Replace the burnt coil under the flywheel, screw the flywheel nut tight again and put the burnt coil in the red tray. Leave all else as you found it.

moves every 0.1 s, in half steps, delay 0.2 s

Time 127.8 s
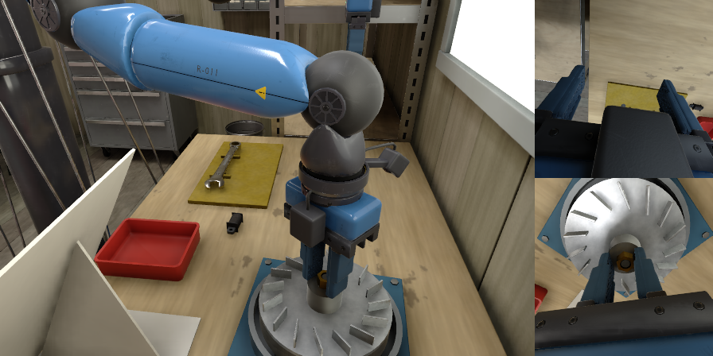C531 R517582325500600500565500424028e447506361 L549544457500600500484500401094e473503477

R501470502
R492462517500498500500
R485462535500494500532
R475478557500490500500
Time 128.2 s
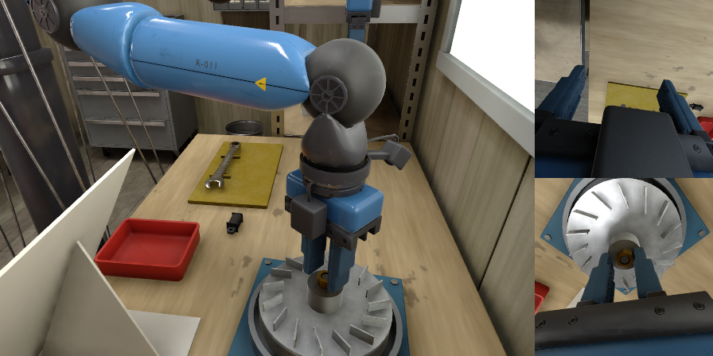C531 R517577326500600500565500424028e445508363 L549544457500600500484500401094e473503477

R469496575500486500500
R465508589501484502500
R463510596502482501500
R461510596502482499500
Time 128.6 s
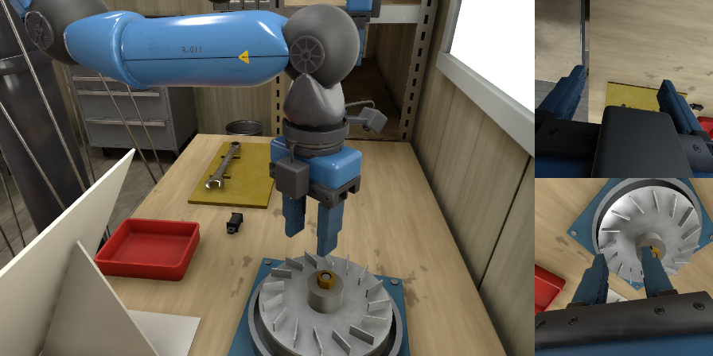C531 R511574340500600499571499430057e436515371 L549544457500600500484500401094e473503477

R459510597500482500500
R461510596500484500500
R461508596502484499500
R461508596502482501500
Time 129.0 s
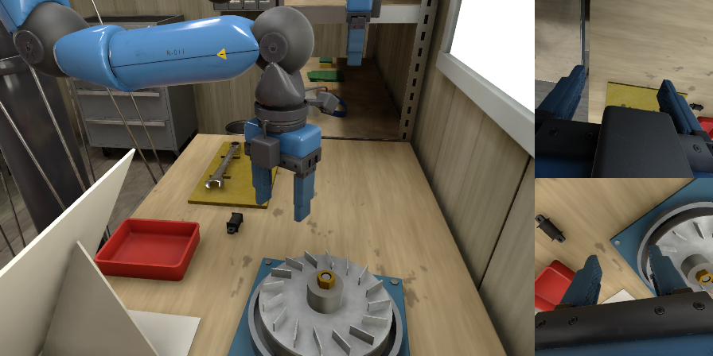C531 R503576361500600499580499440060e423520380 L549544457500600500484500401094e473503477

R461510596501482502500
R461510598500482500500
R461510598502482499500
R461510596502482501500
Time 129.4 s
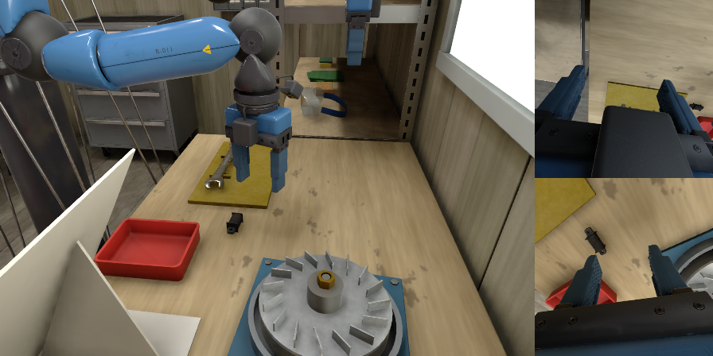C531 R493578385500600499588499453060e413522385 L549544457500600500484500401094e473503477

R463508596502484501500
R461508598502484499500
R461510598500482500500
R463510596500482500500
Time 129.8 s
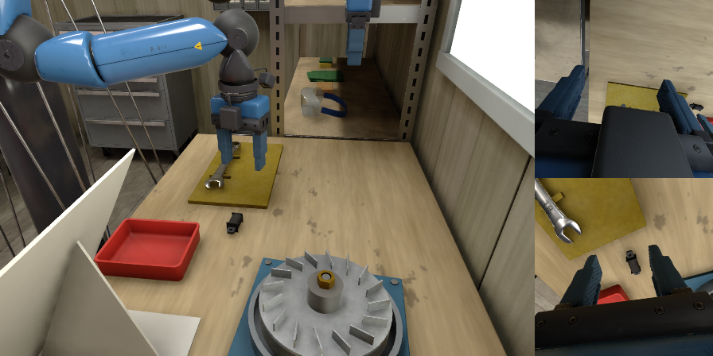C531 R485580407500600500594500465060e407522386 L549544457500600500484500401094e473503477

R463508596502482501500
R464508593502484501500
R468508586502486499500
R477506565502488499500
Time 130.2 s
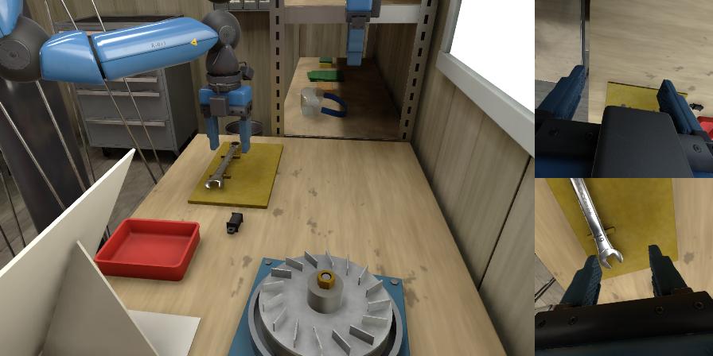C531 R477582425500600499597500476060e407522388 L549544457500600500484500401094e473503477

R486504539
R493500519502498501500
hold
R500500500
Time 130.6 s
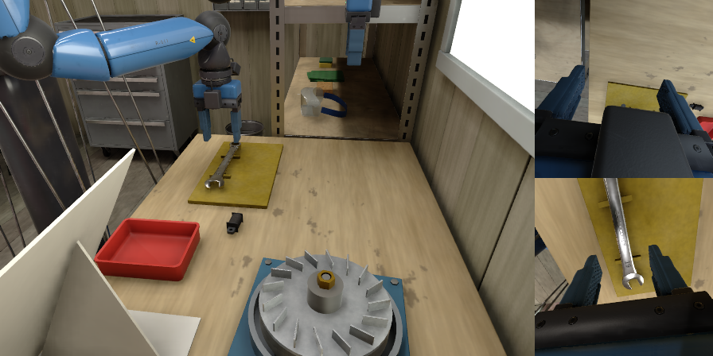C531 R473583437500600500599500483060e408522390 L549544457500600500484500401094e473503477

R500500500500500500500
R501502502500500500482
R501512504
R504524505
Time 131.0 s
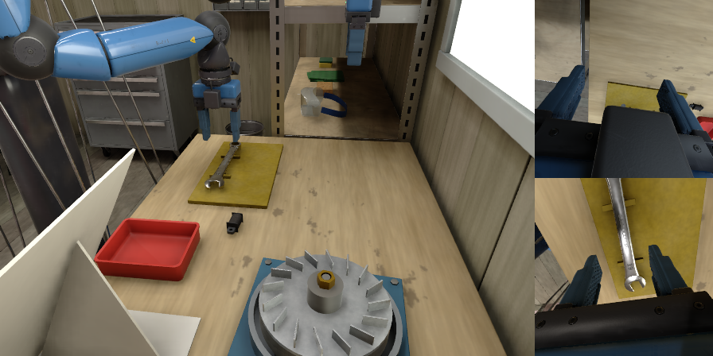C531 R473583438500600500599500483060e409522390 L549544457500600500484500401094e473503477

R504540505500498500500
R501554504
R501556502
R500550500
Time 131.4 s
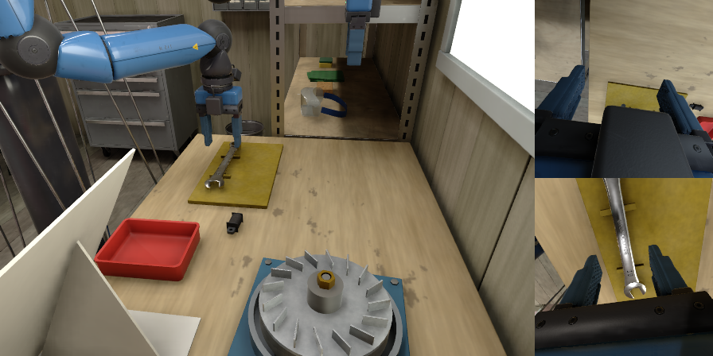C531 R473590439500600500599500484060e410522391 L549544457500600500484500401094e473503477

R500538500
R500526500
R500512500
hold
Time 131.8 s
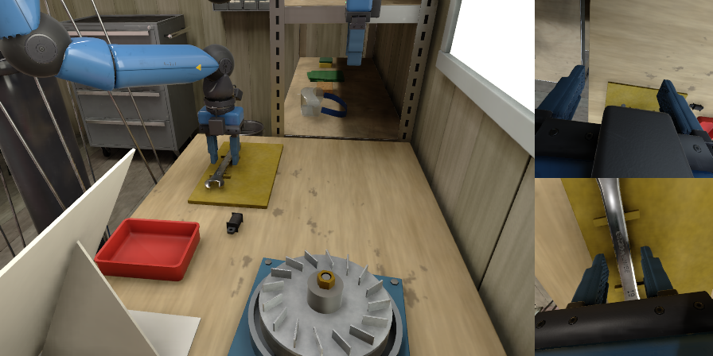C531 R473600439500600500599500484042e412521392 L549544457500600500484500401094e473503477

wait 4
R500500500
hold
hold
R500500500500500500460
R500500500500500500460
R500500500500500500460
hold
hold
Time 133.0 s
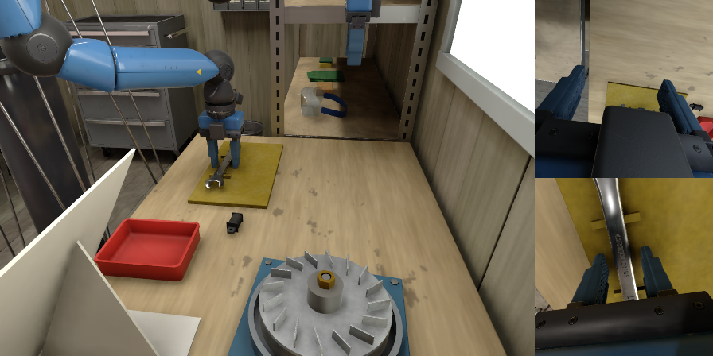C531 R473601439500600500599500484042e412521392 L549544457500600500484500401094e473503477

R500498500500500500471
hold
hold
R500496500
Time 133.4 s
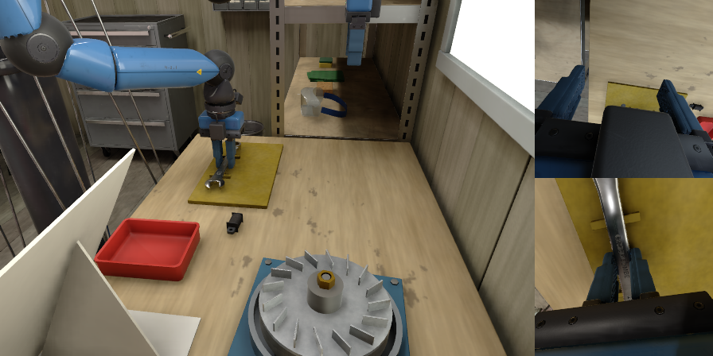C531 R473601439500600500599500484019e412521392 L549544457500600500484500401094e473503477

R500484500
R499466498
R504448491
R510440478
R525454456
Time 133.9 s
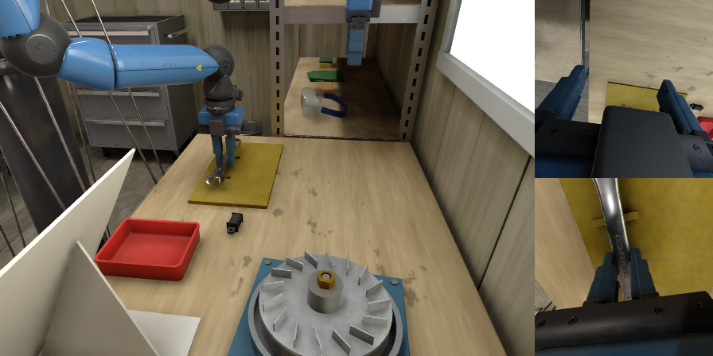C531 R474596438500600501599500484019e410522391 L549544457500600500484500401094e473503477

R538474435498498499500
R545484417
R550486407499498498500
R554488404500496500500
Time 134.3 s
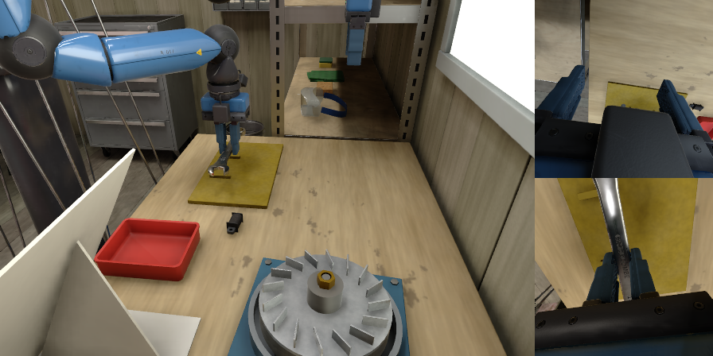C531 R480588427501600500599499485019e410522389 L549544457500600500484500401094e473503477

R556486403
R556486403498498499500
R553486402497496497500
R553486402
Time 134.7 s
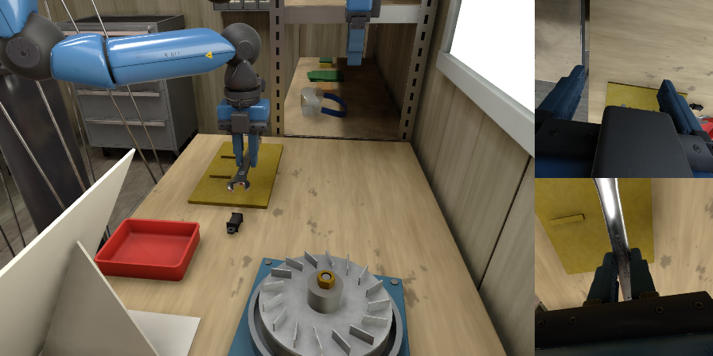C531 R492585406501600501599500487019e414521387 L549544457500600500484500401094e473503477

R554486404499498498500
R554486404
R556486403498496499500
R554486404
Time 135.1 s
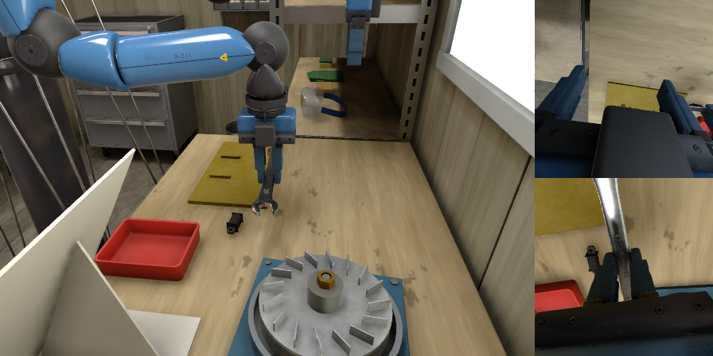C531 R505582382502600501599498489019e424519384 L549544457500600500484500401094e473503477

R551486409498498499500
R541496424499498498500
R529506440
R515508458
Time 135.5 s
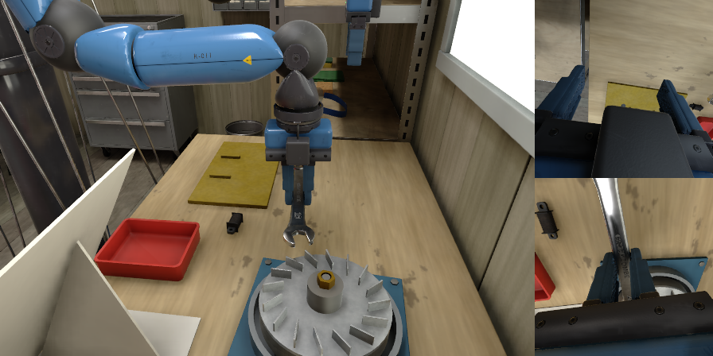C531 R515580364502600500600498491019e436515377 L549544457500600500484500401094e473503477

R506506471
R503502481
R504498484
R502498491
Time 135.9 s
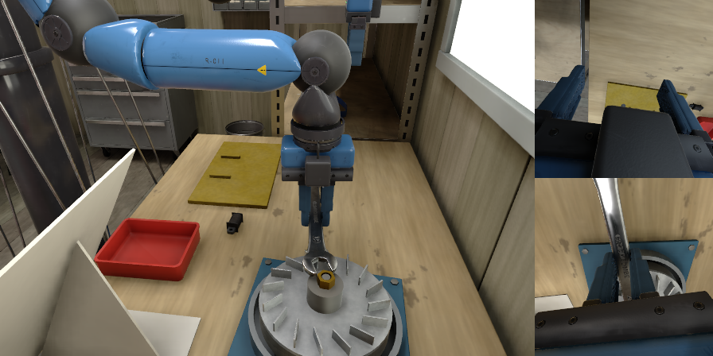C531 R518582355503600500600497492019e439513374 L549544457500600500484500401094e473503477

hold
hold
R501498496
R501498489
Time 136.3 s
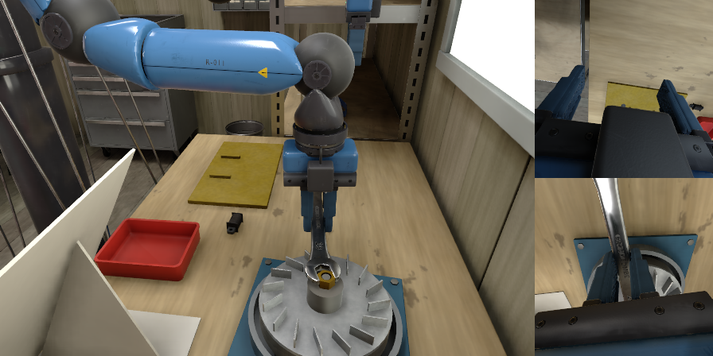C531 R518582353503600500600497492019e440513374 L549544457500600500484500401094e473503477

R503498487
R504498486
R508498492498508501500
R515498494498516501500
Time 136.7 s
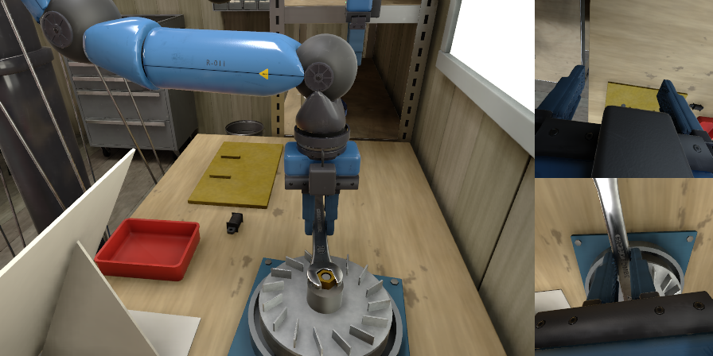C531 R519582351503600500600497492019e441512373 L549544457500600500484500401094e473503477

R523498492498524501500
R530498489498532499500
R534498486498538499500
R533498484498538499500
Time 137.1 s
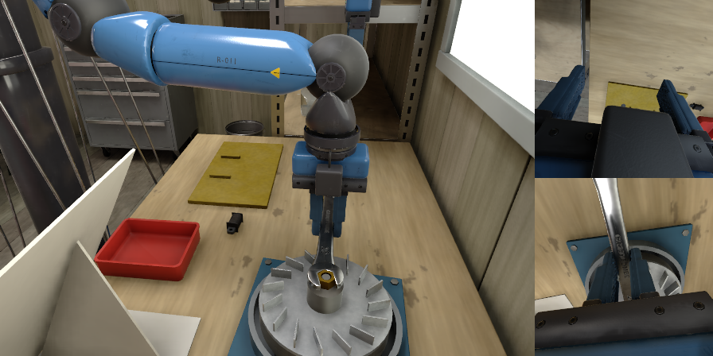C531 R523582350502600500597498475019e446510372 L549544457500600500484500401094e473503477

R529498484498532499500
R523498485498526499500
R517496487498520499500
R513496488498516499500
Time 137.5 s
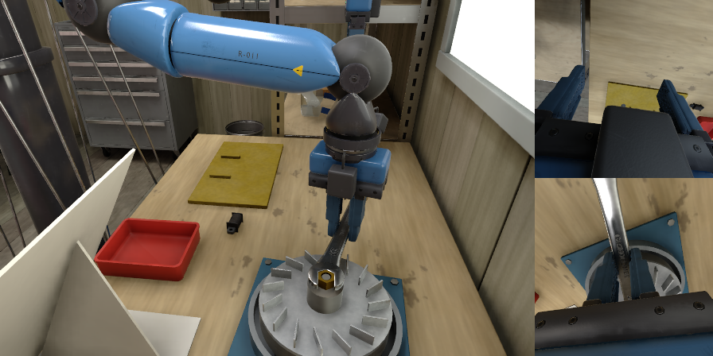C531 R528582349502600499589498454019e452505370 L549544457500600500484500401094e473503477

hold
R511496488498510499500
hold
hold
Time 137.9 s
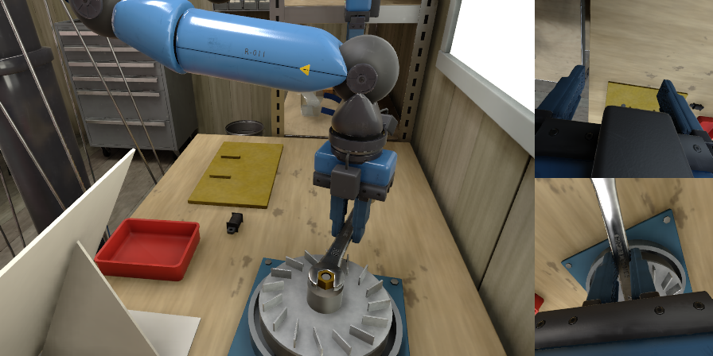C531 R529582348501600499587499451020e454504370 L548544457500600500484500401094e473503477

R504496493499500496500
R498496499499492496500
R499496511498492499500
R503494524
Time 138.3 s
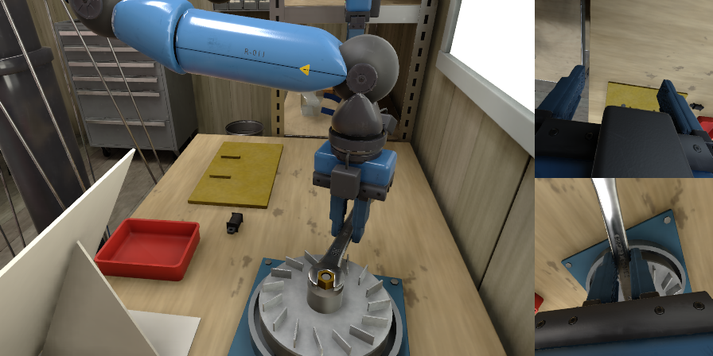C531 R528582349502600499589498454019e452505370 L549544457500600500484500401094e473503477

R499492542
R491492557499496498500
R472500568500494500500
R455504575500494500500
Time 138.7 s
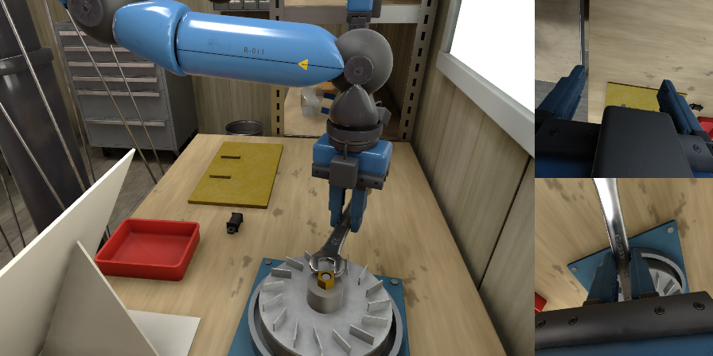C531 R528581356502600499590497456019e449508374 L549544457500600500484500401094e473503476

R444508580501492502500
R441508585502492501500
R439508586502490501500
R440508588501490502500
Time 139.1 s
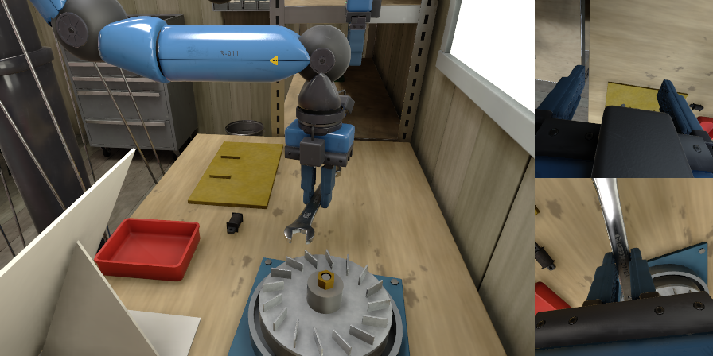C531 R517583374502600499592498461019e436515382 L549544457500600500484500401094e473503477

R442508587501492502500
R442508587501492502500
R440508588500490500500
R440508588500490500500
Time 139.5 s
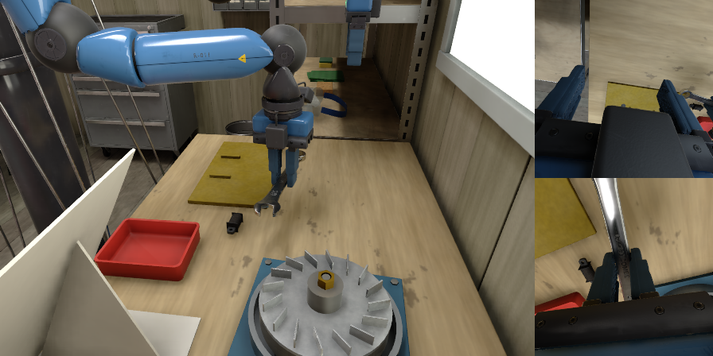C531 R502585396501600499595498469019e424519387 L549544457500600500484500401094e473503477

R439508586502492501500
R439508586502492501500
R442508587501490502500
R442508587501490502500
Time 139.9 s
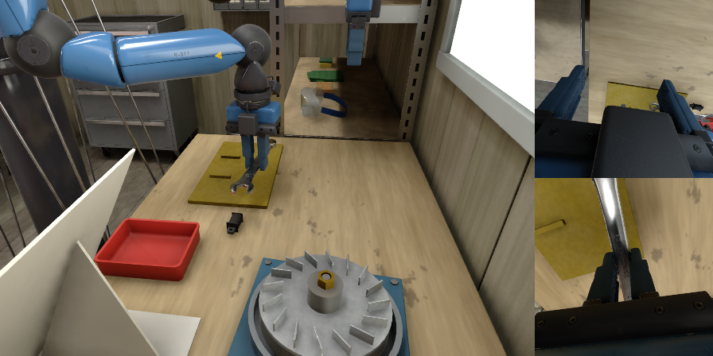C531 R490587413501600499597499474019e414521388 L549544457500600500484500401094e473503477

R443508585502492501500
R446510580502492501500
R457520568502492501500
R467532551
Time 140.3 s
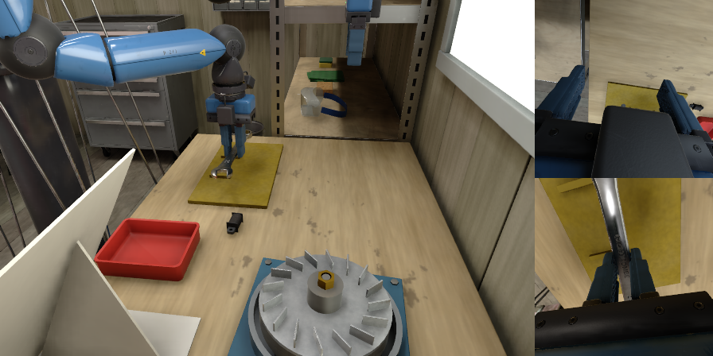C531 R478589432500600499598499481019e410522390 L549544457500600500484500401094e473503477

R481542528500498500500
R494546510
R501538502
R500526500
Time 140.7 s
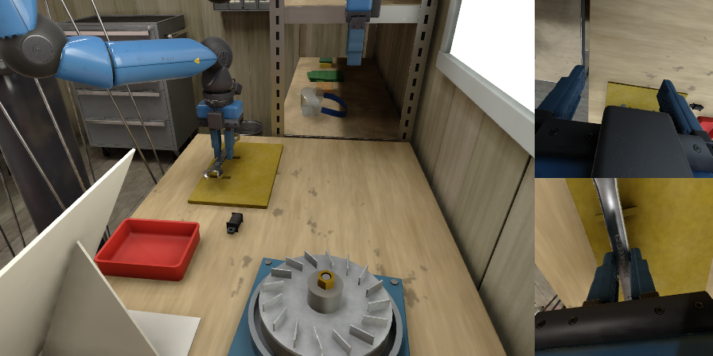C531 R473598439500600499599500483019e411521392 L549544457500600500484500401094e473503477

R500512500
hold
hold
hold
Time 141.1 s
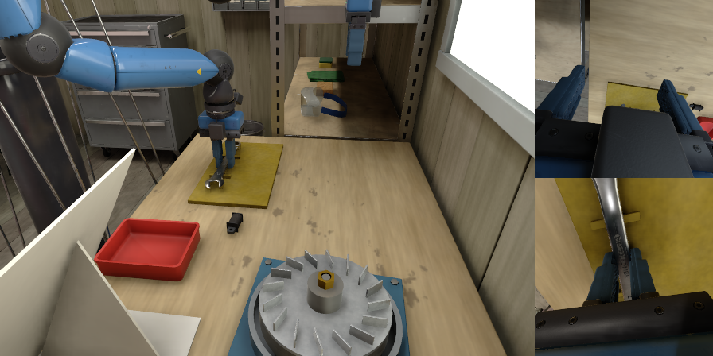C531 R473601439500600500599500483019e412521392 L549544457500600500484500401094e473503477

R500500500500500500523
hold
hold
hold
hold
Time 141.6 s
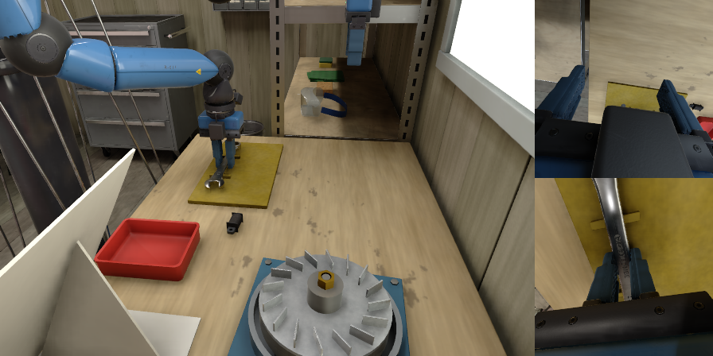C531 R473601439500600500599500483033e412521392 L549544457500600500484500401094e473503477

hold
R500496500
R500486500
R499472498
R502452491
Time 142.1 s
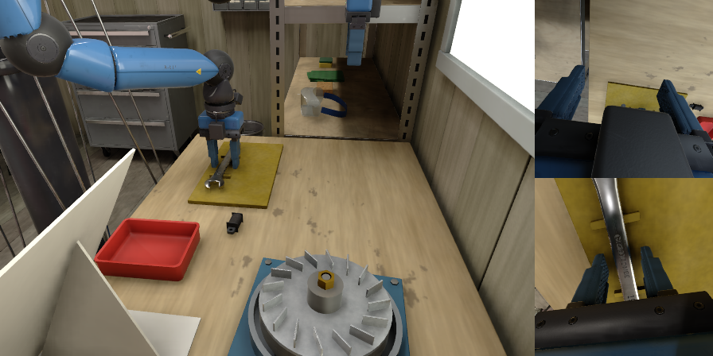C531 R473601439500600500599500483042e411521392 L549544457500600500484500401094e473503477

R503440481501500502490
R506454457501502502500
R513476434
R515498415500504500500
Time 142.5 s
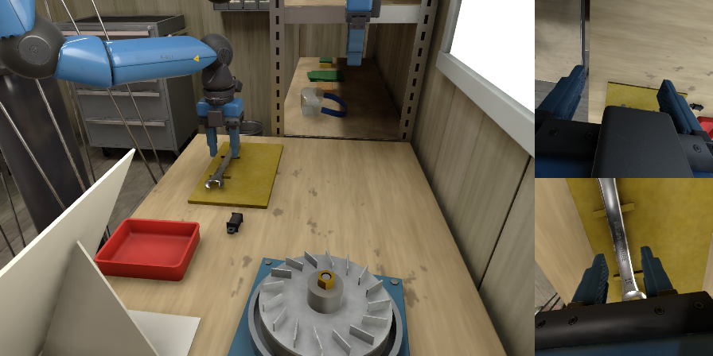C531 R474590434500600500599500483042e408522389 L549544457500600500484500401094e473503477

R517508406
R517514399498504499500
R519514399498504499500
R518512401498504501500
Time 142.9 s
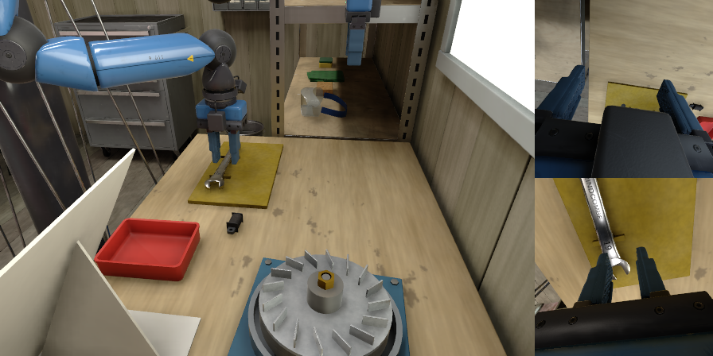C531 R478590414500600501598500480032e404522385 L549544457500600500484500401094e473503477

R518512401498504501500
R519512405498504499500
R517512414
R511508437499502498500
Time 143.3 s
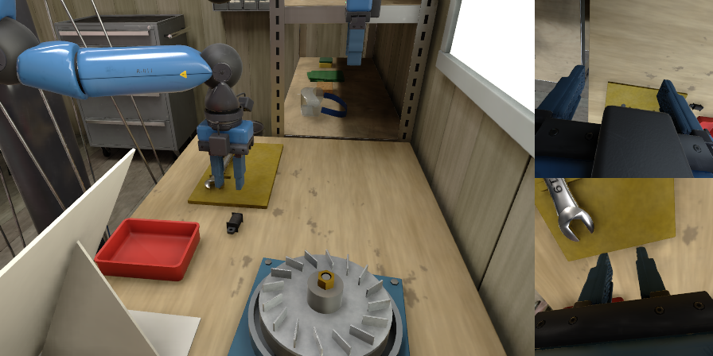C531 R482593392500600501597500477032e403522385 L549544457500600500484500401094e473503477

R508504460
R503502481498502501500
hold
R500500500
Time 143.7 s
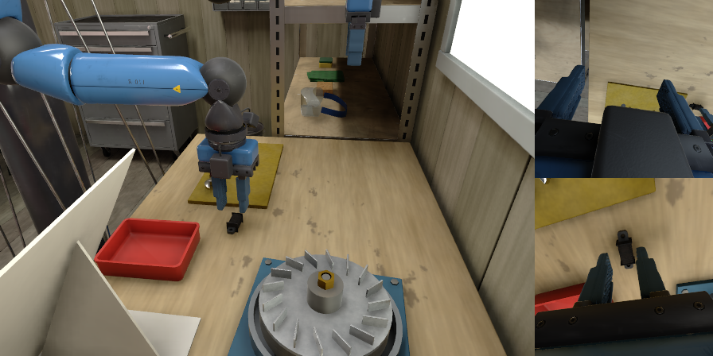C531 R483594382500600501597500476032e404522384 L549544457500600500484500401094e473503477

hold
hold
R501500502
R501504504500498500500
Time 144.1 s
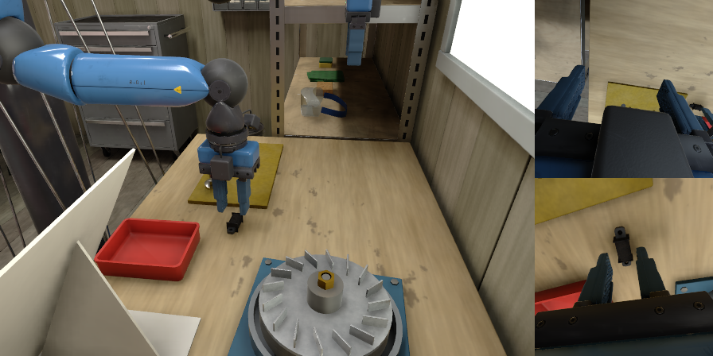C531 R483595382500600500597500476032e405522384 L549544457500600500484500401094e473503477

R501526502
R500544500
R500542500
R500530500
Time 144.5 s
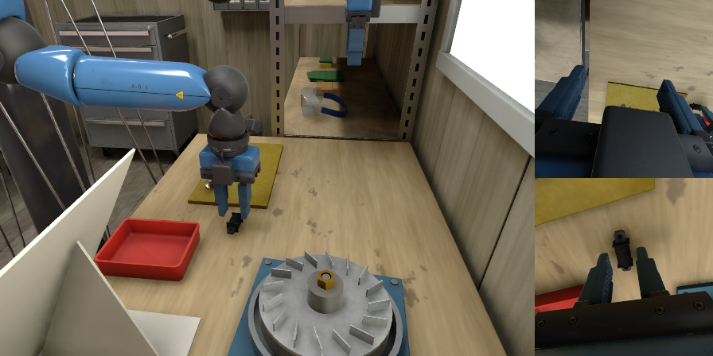C531 R483600383500600500597500477032e406522384 L549544457500600500484500401094e473503477

R500514500
hold
hold
R498500501
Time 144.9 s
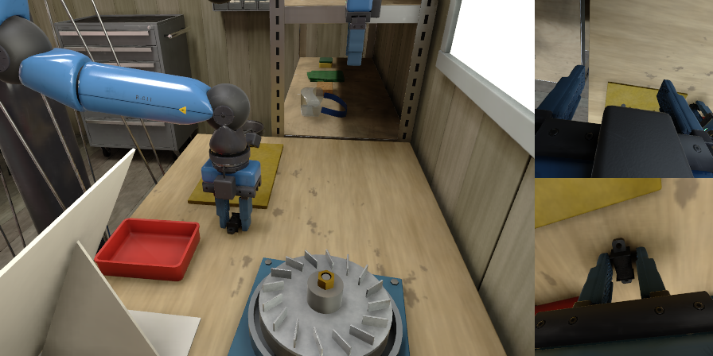C531 R484604383500600500597500477032e407522384 L549544457500600500484500401094e473503477

hold
hold
R500500500500500500468
hold
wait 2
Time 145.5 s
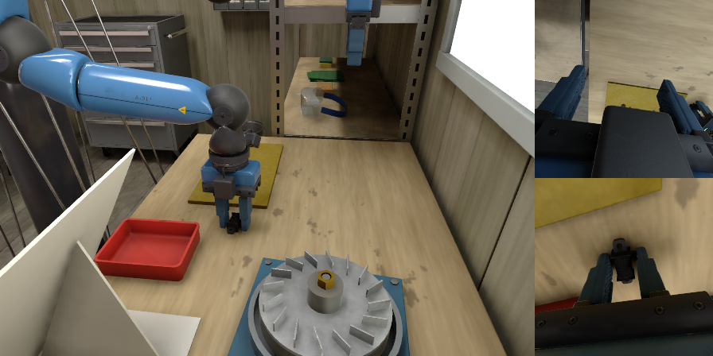C531 R484604383500600500597500477024e407522384 L549544457500600500484500401094e473503477

hold
hold
R500490500
R500478500
